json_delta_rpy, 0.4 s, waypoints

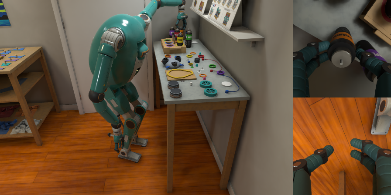R 41 -310 314, -1 -1 -100, -1 100 -1, 30, tips 0 -24 145, 12 23 147, -12 23 147. L 275 784 951, 1 0 -100, -64 -77 -1, 43, tips 0 31 145, 12 -29 147, -12 -30 146. Base. Camera 643 -1324 1435, -29 81 -51, 95 32 -4

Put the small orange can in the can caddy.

{"right": {"position": {"x": 0.0, "y": -0.1, "z": 0.0}, "thumb": {"thumb_x": 0.0, "thumb_y": 0.3, "thumb_z": 0.2}, "index": {"index_x": 0.0, "index_y": 0.0, "index_z": 0.5}, "middle": {"middle_x": 0.0, "middle_y": 0.0, "middle_z": 0.5}}, "left": {"position": {"x": 0.7, "y": -2.5, "z": 23.3}, "rotation": {"roll": 0.2, "pitch": 0.0, "yaw": -0.8}, "grip": 0.22, "thumb": {"thumb_x": 0.0, "thumb_y": -30.8, "thumb_z": -11.9}, "index": {"index_x": 0.0, "index_y": 25.0, "index_z": -8.0}, "middle": {"middle_x": 0.0, "middle_y": 25.0, "middle_z": -8.0}}, "base": {"forward": -0.1, "left": -0.3, "turn_left": 0.0}}
